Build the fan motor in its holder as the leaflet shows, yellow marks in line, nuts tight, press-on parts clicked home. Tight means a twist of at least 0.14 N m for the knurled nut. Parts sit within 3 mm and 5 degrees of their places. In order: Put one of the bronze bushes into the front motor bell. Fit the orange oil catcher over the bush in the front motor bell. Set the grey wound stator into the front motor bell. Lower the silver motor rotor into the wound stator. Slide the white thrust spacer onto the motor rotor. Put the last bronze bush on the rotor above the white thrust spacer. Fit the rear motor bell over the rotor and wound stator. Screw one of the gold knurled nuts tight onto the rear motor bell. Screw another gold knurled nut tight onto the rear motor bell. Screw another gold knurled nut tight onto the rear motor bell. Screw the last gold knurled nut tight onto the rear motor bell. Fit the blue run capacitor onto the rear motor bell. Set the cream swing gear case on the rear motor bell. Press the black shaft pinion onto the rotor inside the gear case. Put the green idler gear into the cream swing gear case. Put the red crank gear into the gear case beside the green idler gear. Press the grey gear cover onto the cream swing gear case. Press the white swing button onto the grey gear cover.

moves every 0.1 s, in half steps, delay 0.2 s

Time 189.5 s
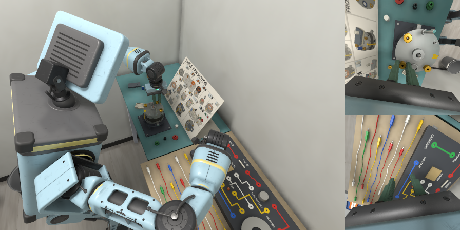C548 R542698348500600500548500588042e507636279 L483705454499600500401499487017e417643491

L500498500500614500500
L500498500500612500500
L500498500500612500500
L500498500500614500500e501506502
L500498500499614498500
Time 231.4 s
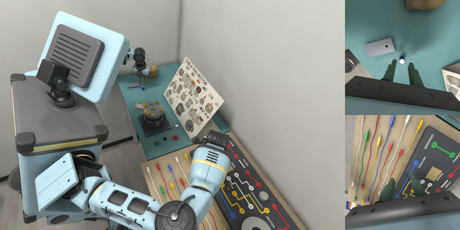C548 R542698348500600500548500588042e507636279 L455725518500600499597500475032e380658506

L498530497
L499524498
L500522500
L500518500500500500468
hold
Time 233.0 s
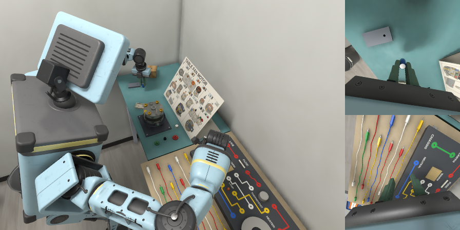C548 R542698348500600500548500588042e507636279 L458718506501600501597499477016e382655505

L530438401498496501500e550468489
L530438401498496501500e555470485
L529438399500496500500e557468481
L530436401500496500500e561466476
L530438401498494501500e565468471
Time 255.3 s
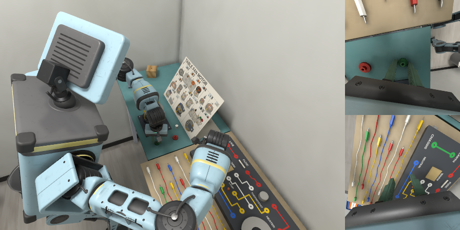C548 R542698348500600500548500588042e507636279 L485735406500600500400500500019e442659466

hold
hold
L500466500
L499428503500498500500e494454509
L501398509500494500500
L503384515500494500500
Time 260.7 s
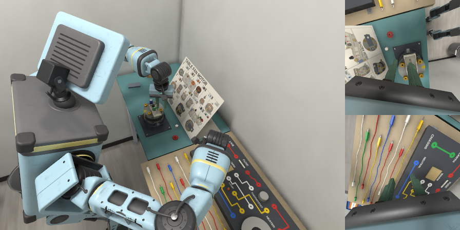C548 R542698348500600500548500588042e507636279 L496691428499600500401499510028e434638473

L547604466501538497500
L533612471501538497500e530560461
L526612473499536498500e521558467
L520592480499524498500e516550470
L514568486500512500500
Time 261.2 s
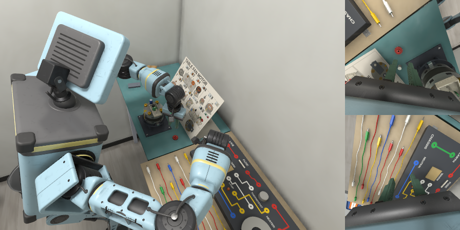C548 R542698348500600500548500588042e507636279 L509719418500600500410500544028e445654460

L507536493
L501514497
L501500502501500497500
hold
hold
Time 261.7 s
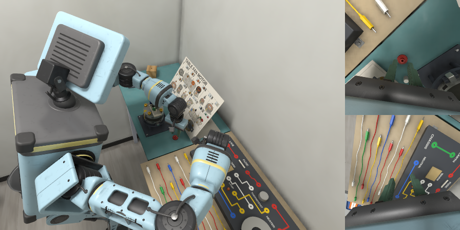C548 R542698348500600500548500588042e507636279 L510728416500600500413500550028e447659457

L500518500
L502534499
L500532500
L500520500500500500472
hold
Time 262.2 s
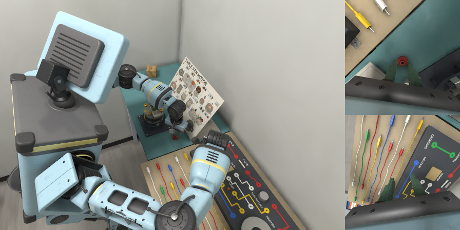C548 R542698348500600500548500588042e507636279 L511734416500600500413500549028e447663456

hold
L500500500
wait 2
L498470501500512500500
L495438503500528500500
L488412508500550500500e493448522
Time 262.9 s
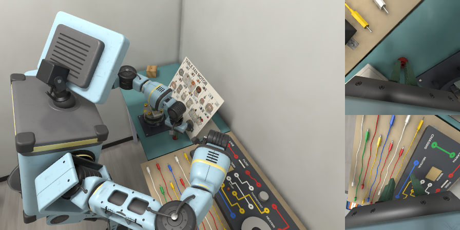C548 R542698348500600500548500588042e507636279 L510734416500600500414500551012e447662457

L478400514501568502500e487440528
L472394519501578502500e478442536
L464396521500580500500e475446538
L455402527500580500500e468450543
L449406531500580500500e462454547
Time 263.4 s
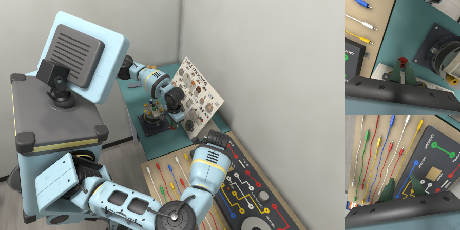C548 R542698348500600500548500588042e507636279 L505709420500600500455500589012e442647465

L437430535499576503500e455466551
L430448539501570502500
L436474537500556500500
L449500531501542502500
L474506515501524502500
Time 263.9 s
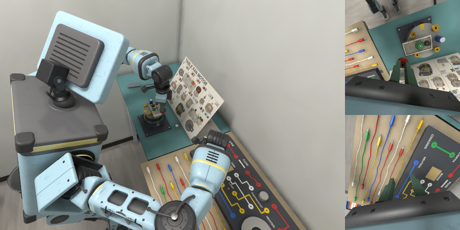C548 R542698348500600500548500588042e507636279 L489688429500600500524500597012e429639480

hold
L500502500
L500500500
hold
hold
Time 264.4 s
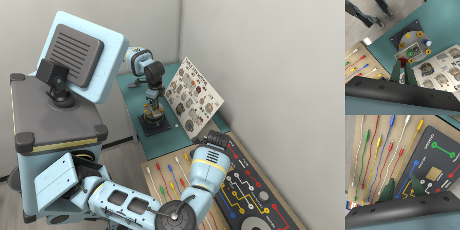C548 R542698348500600500548500588042e507636279 L484689432499600500538500592012e427640482

L500508500
L501514502499500498500
L501514502
L500512500
L500512500
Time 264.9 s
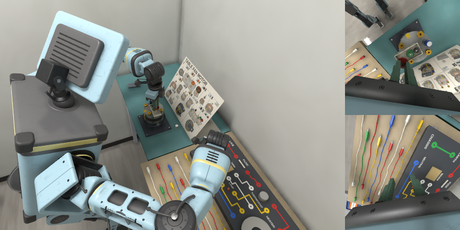C548 R542698348500600500548500588042e507636279 L484691432500600500538500593012e427641483

L500510500
L500506500
hold
hold
hold
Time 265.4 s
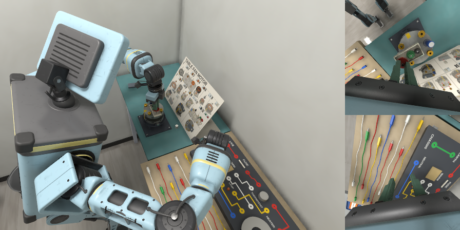C548 R542698348500600500548500588042e507636279 L484693432500600500538500593012e427643483

L500512500
L500524500
L500528500
L500526500
L500520500
L501514502
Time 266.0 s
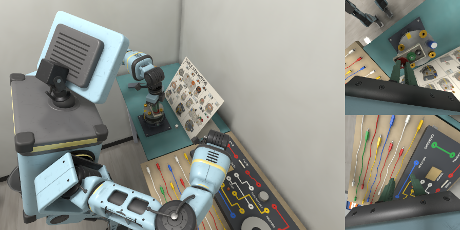C548 R542698348500600500548500588042e507636279 L484698432500600500538500593012e427646483

hold
L500506500
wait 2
L500502500
L500500500500500500510
L500500500500500500506
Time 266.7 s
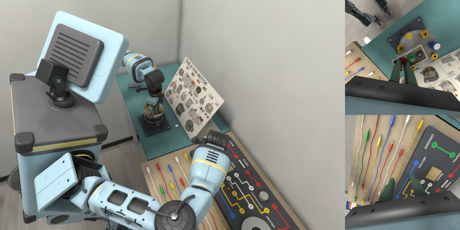C548 R542698348500600500548500588042e507636279 L484700432500600500538500593012e427646483

L500496500
L500472500e497478499
L498448504500498500500
L492446517500496500500
L483458535500492500538
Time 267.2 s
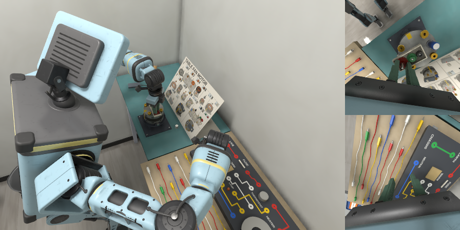C548 R542698348500600500548500588042e507636279 L484696432500600500538500593018e426643483

L470476563498488501500
L459490587500486500500
L452504599500484500500e418504554
L448514603500482500500
L448524603501482502500
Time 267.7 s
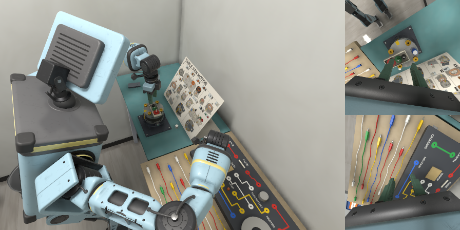C548 R542698348500600500548500588042e507636279 L476688448501600500528500596056e412641494

L450532602501482502500
L453540603500482500500
L453546600500482500500e418524525
L454550597500482500500e426520518
L455552595500482500500e434524512
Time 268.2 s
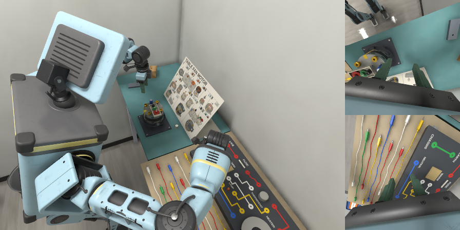C548 R542698348500600500548500588042e507636279 L463697476500600499511501599056e388648504

L455556592500482500500e441522508
L455560592501482502500
L456562589501484502500
L456564589500484500500
L457564591502482499500
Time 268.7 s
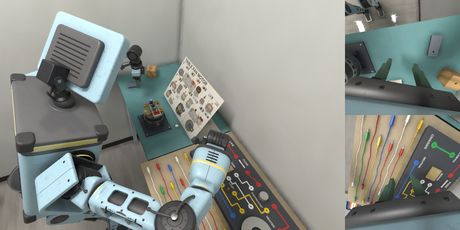C548 R542698348500600500548500588042e507636279 L450712502500600499494501600056e372654506

L458560585502482499500
L464550572500486500500
L473534554500490500500
L487518528
L497504509
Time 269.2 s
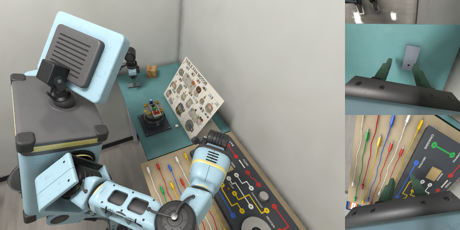C548 R542698348500600500548500588042e507636279 L438728524500600499479501598056e365660506

hold
hold
L503520501e504498499
L503540501503500501500
L503536501
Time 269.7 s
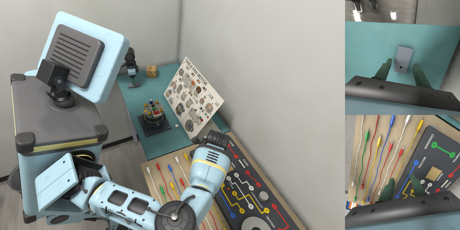C548 R542698348500600500548500588042e507636279 L437730527500600499478501598056e365660506

L500522500500500500460
L500508500500500500460
L500502500500500500460
L500500500500500500460
hold
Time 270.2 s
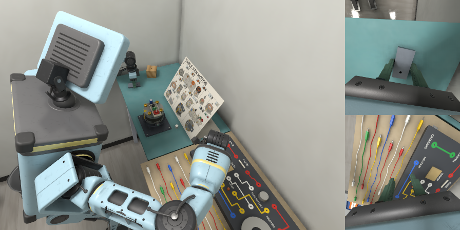C548 R542698348500600500548500588042e507636279 L438736527500600500478500598040e367661506

hold
L504472495500506500500
L509446485500514500500
L522434461500524500500
L537434440500532500500
L546436424500538500500e530478502
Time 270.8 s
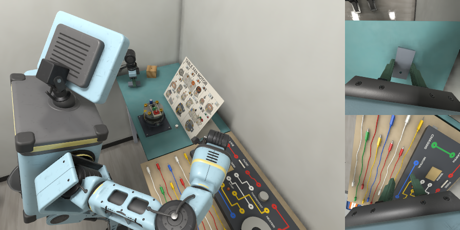C548 R542698348500600500548500588042e507636279 L439729524500600500485500599040e366659506

L550438416498540501500e539476501
L551438411498542501500e545478499
L549438410500542500500e551478497
L545436408500540500500e550478496
L542434408500540500500e555476492
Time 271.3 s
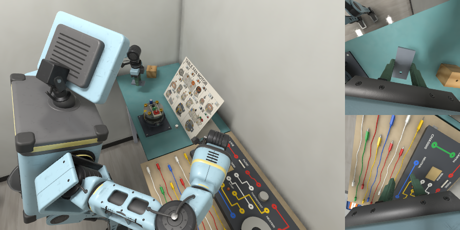C548 R542698348500600500548500588042e507636279 L452711502500600500523500597040e377653506

L539434410500542500500e557468489
L536438406500542500500e559466485
L536444402500540500500
L539456400498540501500
L543472395498542501500
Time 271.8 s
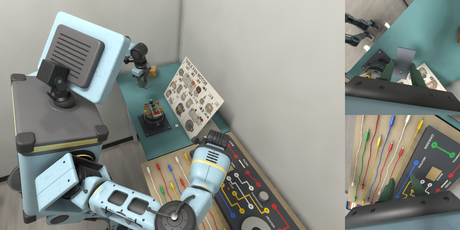C548 R542698348500600500548500588042e507636279 L464693477501600501559499581040e394644502

L547484393500542500500e583484462
L549500393500540500500e584490457
L548512399499538498500e581498452
L541518418499532498500e565504457
L531516439499524498500
